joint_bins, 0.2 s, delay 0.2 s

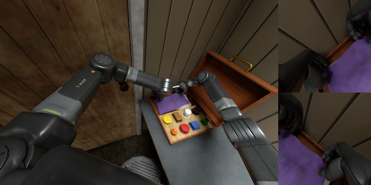R joints 60 14 -45 47 64 -67 -27, 624 -109 871, -14 2 -99, 69 72 -8, 28, tips 15 25 125, 21 69 126, 4 68 125, -12 68 121, -28 71 109. L joints 88 11 -112 83 56 -72 111, 531 20 876, -6 -9 -99, -90 -42 9, 29, tips 15 -25 124, 21 -68 126, 4 -69 125, -12 -69 122, -27 -71 110. Torso joints 340. Base. Head 18 48. Camera 75 24 1429, 62 21 -75, 31 -95 -1

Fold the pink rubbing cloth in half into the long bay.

128 131 130 137 129 124 132 75 128 128 128 128 128 128 128 128 128 128 128 128 128 128 128 133 129 130 133 129 122 128 76 128 128 128 128 128 128 128 128 128 128 128 128 128 128 128 128 128 128 128 128 128
